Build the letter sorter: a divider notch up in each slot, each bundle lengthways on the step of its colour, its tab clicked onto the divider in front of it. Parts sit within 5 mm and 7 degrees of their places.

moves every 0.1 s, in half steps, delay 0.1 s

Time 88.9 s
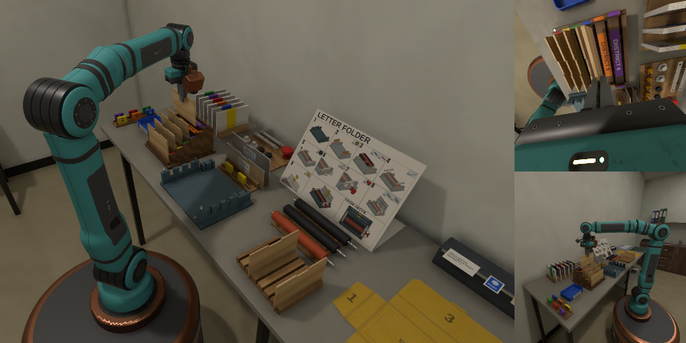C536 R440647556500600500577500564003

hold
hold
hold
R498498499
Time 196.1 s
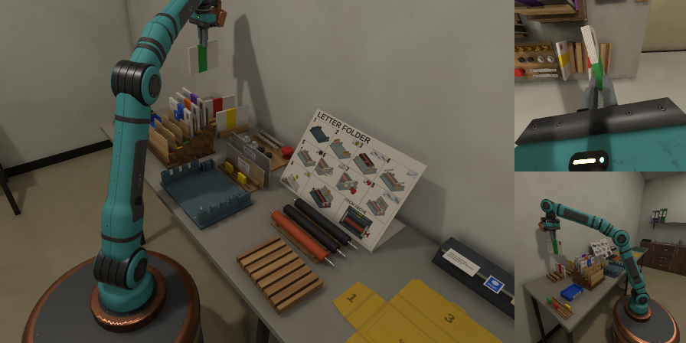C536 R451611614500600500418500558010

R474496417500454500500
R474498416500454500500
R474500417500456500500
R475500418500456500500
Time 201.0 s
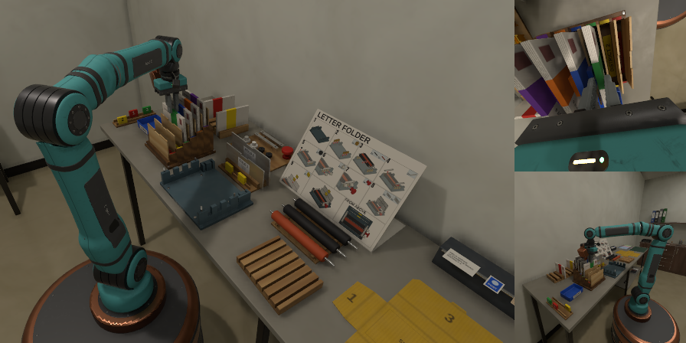C536 R431652550500600500423500436016

R471440541503500503500
R451454568505500504500
R435474587506500505500
R428498599508500506500
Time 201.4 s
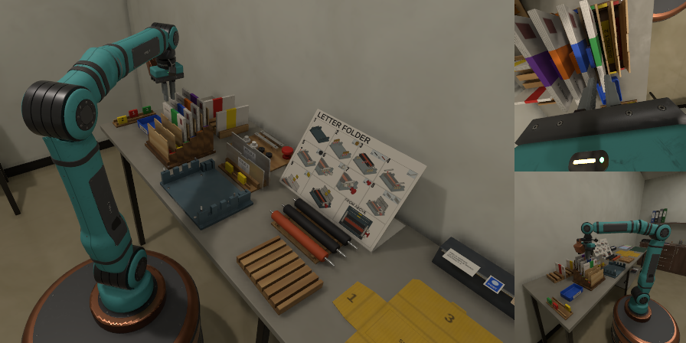C536 R424644560498600502423500436016

R427510603509500508500
R427518603509500508500
R428522602509500508500
R428522602509500508500
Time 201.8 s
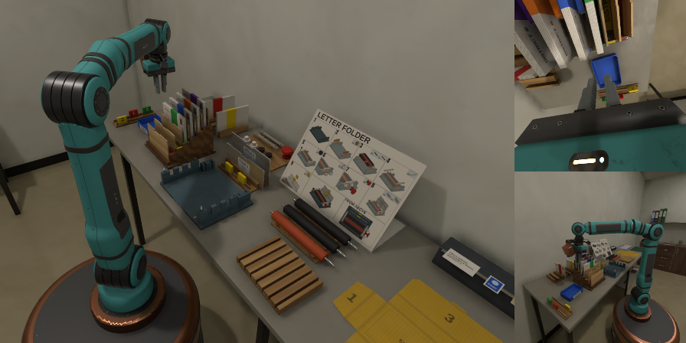C536 R411647579494600507423500436016

R427522600509500508538
R427522603509500508500
R428524602509500508500
R428526602509500508500
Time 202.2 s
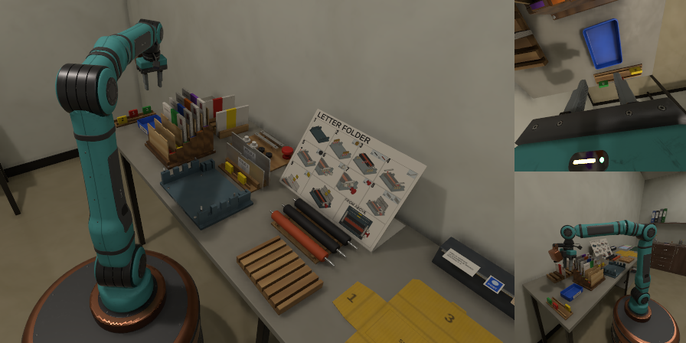C536 R398651598490599511423500436054

R430532600509500508500
R432542594509500508500
R438556587509500508500
R452576567508500506500
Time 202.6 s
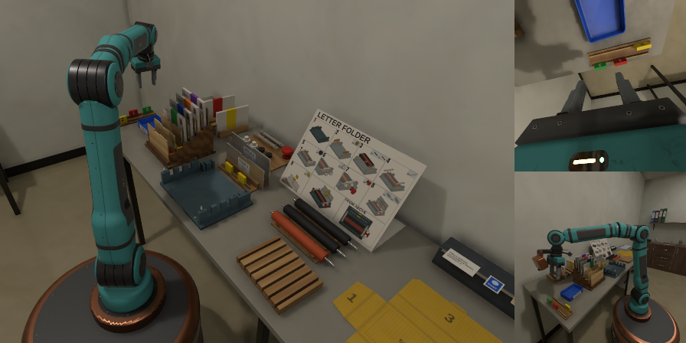C536 R386659615486598516423500436054

R468594544
R486598520504500501500
R495588506
R500564497
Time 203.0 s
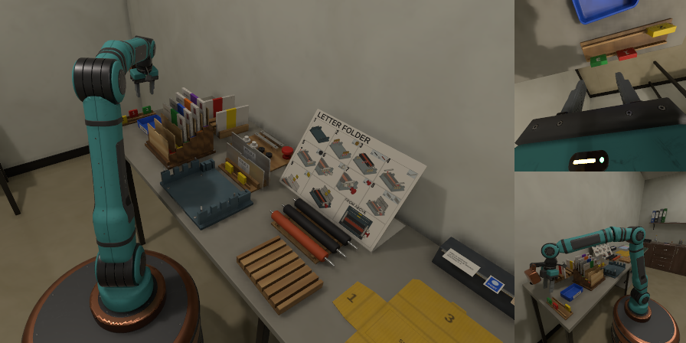C536 R382676621485597518423500436054

R500542497
R500520497
hold
hold
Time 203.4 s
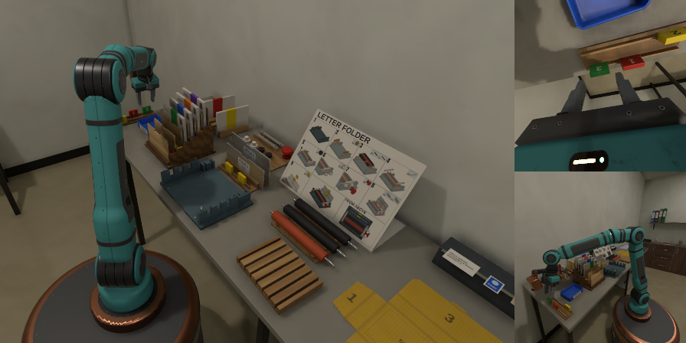C536 R382682621485597519423500436054

hold
R501514498
R501530498
R500544497
R500542497
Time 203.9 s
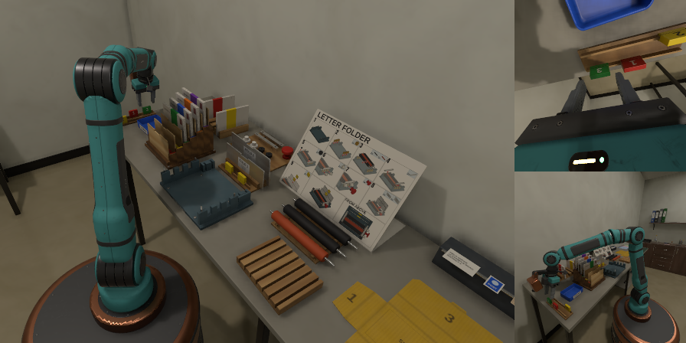C536 R382685621485597519423500436054

R500526497
R500510497
hold
hold
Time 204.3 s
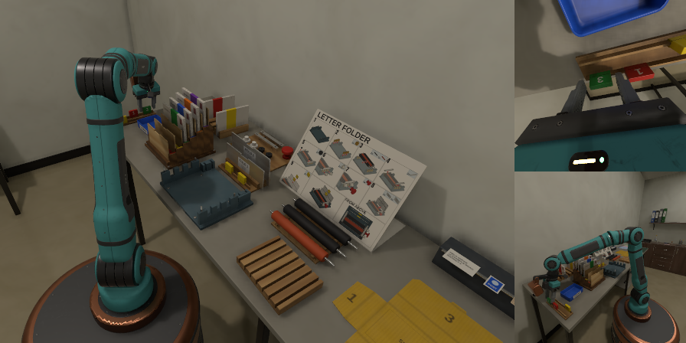C536 R382690621485597519423500436054

R500496497500500500460
R500496497500500500460
R501498498500500500460
R501498498500500500490
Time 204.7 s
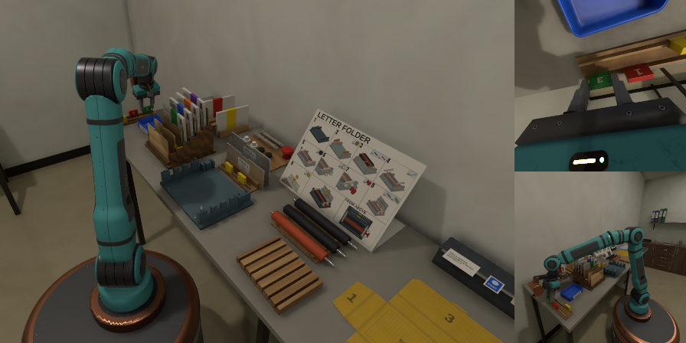C536 R382690621485597519423500436039

R501498498500500500490
R500498497500500500490
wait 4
R500482497
R500462497
